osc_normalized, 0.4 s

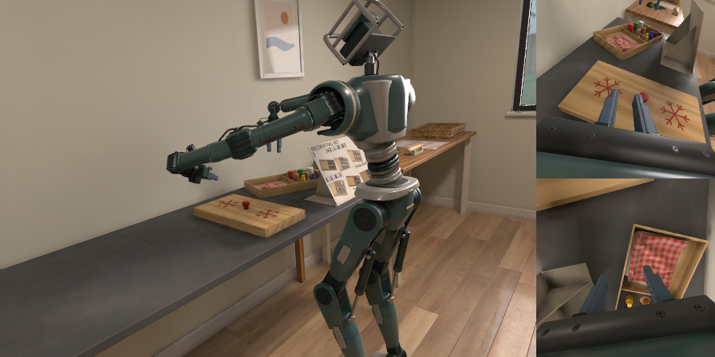R 584 -43 1040, 0 10 -99, 100 6 1, 55. L 516 393 1008, 22 -86 -47, -97 -24 -1, 24. Base. Camera -637 1184 1336, 70 -67 -25, -70 -71 -8

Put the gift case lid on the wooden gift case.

[0.000, 0.000, 0.000, 0.000, 0.000, 0.000, 0.00, 0.000, 0.000, 0.000, 0.000, 0.000, 0.000, 0.57, -0.023, 0.394, 0.025]
